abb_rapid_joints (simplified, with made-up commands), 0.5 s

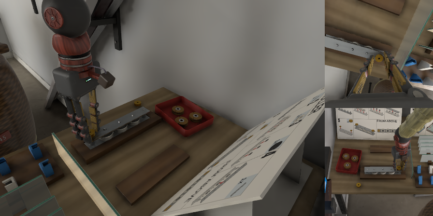R joints -12 8 42 105 0 25 -167, 462 95 69, -1 0 -100, -1 -100 0, 33. Torso joints 262. Camera 790 -201 418, -32 76 -56, 91 42 5
MoveAbsJ [-12.3,7.9,42.1,105.3,-0.3,24.9,-166.7], v10, fine, tool0;
g_MoveTo 33.0;
Set_torso [261.7];

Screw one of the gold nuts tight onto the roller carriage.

MoveAbsJ [-12.3,7.9,42.1,105.3,-0.3,24.9,-166.6], v10, fine, tool0;
g_MoveTo 14.0;
